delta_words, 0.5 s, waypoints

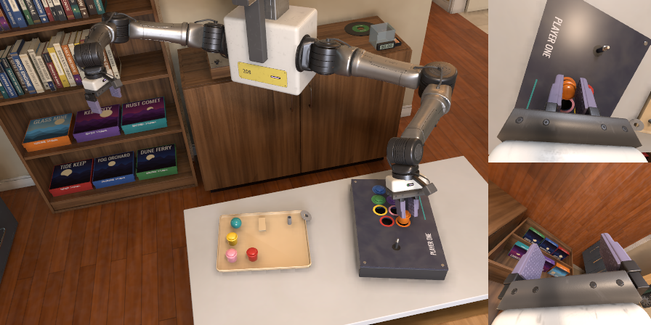R -546 770 1232, 1 100 -2, -43 -2 -90, 94. L 363 931 797, 5 89 -45, -99 -1 -11, 23. Base. Camera 1860, -6 66 75, 100 10 0

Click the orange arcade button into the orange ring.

R right 0 L down 28 close 11 B500500500
